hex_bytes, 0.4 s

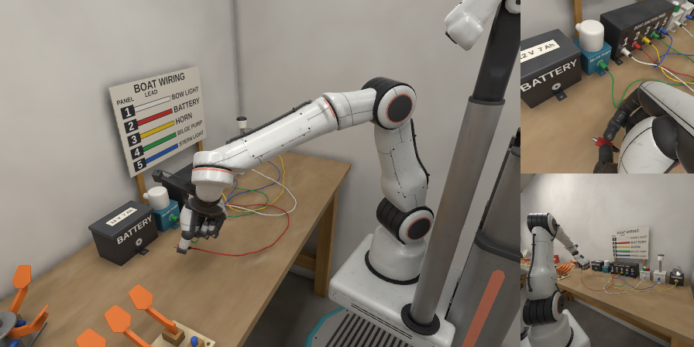R -220 559 651, -35 89 -29, -1 30 95, 0, tips 25 51 155, 27 78 157, 9 64 89, -14 61 80, -31 59 73. Base. Camera 1459, -1 46 89, 100 3 0

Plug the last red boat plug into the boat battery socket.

A4A99593D772895B88FFF800800800800800800800800800800800800800800800800800800
